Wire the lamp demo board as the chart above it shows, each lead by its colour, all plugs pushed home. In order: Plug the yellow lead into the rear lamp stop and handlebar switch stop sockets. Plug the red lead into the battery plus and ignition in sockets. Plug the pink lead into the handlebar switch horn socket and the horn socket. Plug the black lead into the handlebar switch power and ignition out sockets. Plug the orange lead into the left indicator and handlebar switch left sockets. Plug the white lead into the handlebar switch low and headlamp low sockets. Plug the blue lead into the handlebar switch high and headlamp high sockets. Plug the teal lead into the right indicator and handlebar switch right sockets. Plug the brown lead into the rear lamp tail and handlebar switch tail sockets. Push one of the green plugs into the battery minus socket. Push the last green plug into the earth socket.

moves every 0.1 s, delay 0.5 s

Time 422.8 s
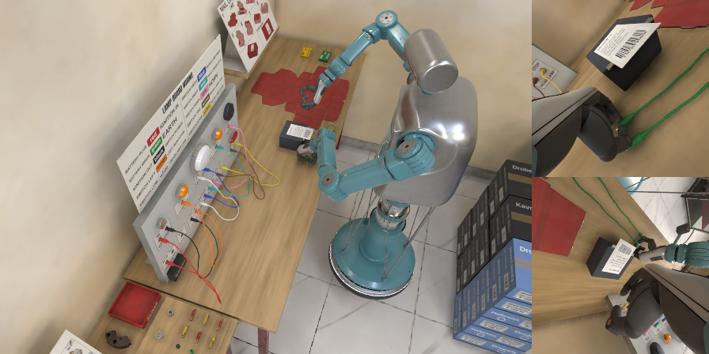C550 R537781601410538522509564424013t518527606i517567608m506543574e630714643 L548834550515599493588483455001t518466606i519444607m507457571e562775469

R503492469500499501500 L498443500502522503500e479471490
R504490458500497503500 L497441499502525503500m500500497e480469489
R505488452501493506500 L490443497503526503500e482469485
R506486448501489510500 L480447494504526503500
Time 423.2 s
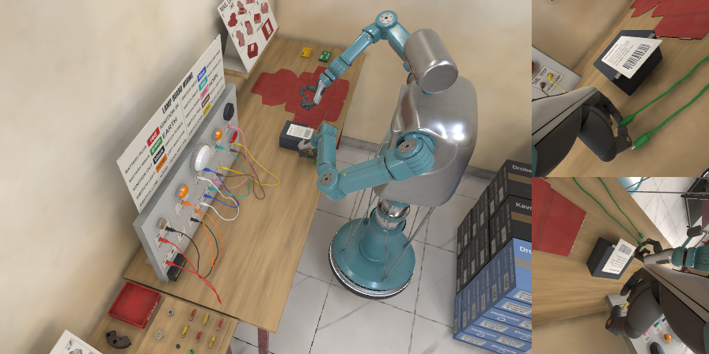C550 R537781601410538522509564424013t518527606i517567608m506543574e630714643 L548823550514599492586484451000t518465606i519444608m507457567e558771467

R506486446501486513500 L472456492504526502500m500499499
R506487446501484514500 L469466490504526501500
R506487449500484514500 L471475491504523501500
R506488454500484514500 L477482492504517501500
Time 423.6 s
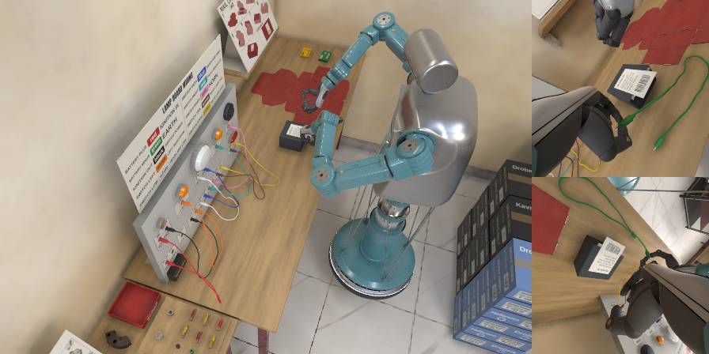C550 R538777586408535519509565424013t518527606i517567608m506543574e624716641 L547799550506599492565490425000t518465606i519444608m507456564e550759462

R505491463500486513500 L486489495503510501500
R503493473500489510500 L494495498
R502496483500492506500 L499499500500501500500
R501498493
